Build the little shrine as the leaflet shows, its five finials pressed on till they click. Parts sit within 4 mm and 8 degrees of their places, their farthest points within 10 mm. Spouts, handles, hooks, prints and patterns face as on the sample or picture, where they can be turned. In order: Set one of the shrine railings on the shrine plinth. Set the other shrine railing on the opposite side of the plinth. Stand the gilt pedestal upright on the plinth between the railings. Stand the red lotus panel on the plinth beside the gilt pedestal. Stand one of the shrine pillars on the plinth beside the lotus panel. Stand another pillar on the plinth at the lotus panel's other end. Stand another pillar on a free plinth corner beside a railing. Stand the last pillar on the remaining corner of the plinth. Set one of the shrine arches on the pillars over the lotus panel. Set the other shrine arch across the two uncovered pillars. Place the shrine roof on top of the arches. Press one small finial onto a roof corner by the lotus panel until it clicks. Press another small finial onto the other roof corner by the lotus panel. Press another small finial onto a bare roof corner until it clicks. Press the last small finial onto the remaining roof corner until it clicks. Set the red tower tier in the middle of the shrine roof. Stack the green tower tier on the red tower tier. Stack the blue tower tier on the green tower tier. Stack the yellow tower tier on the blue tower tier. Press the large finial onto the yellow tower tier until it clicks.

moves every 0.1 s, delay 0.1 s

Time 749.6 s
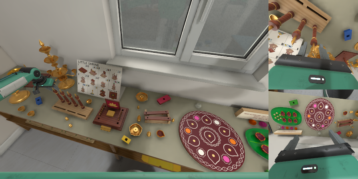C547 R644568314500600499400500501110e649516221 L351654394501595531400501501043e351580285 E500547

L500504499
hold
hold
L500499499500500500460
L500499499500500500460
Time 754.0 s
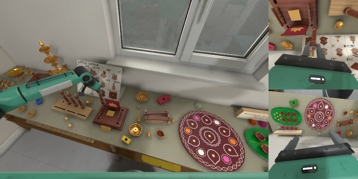C547 R644568314500600499400500501110e649516220 L438648382516595525414501551024e364582302 E500547

hold
L499499500
L498499500
hold
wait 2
L503500495
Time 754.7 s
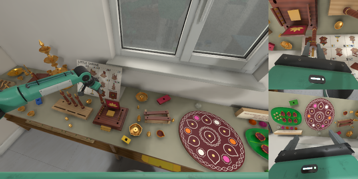C547 R644568314500600499400500501110e649516220 L437648382516595525414501551024e364582302 E500547

L507500492
L509502491
L509504491
L505505494
L501505497
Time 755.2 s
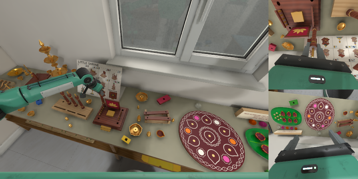C547 R644568314500600499400500501110e649516221 L441649379516595525414501551024e364583302 E500547

L499505499
L499504499
L499504499
L499504499
L499507499
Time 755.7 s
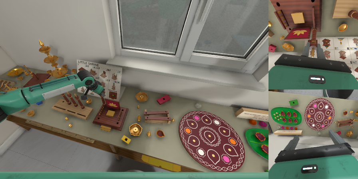C547 R644568314500600499400500501110e649516221 L442652379516595526414501551024e364585302 E500547

L499510499
L499510499
L499511498
hold
hold
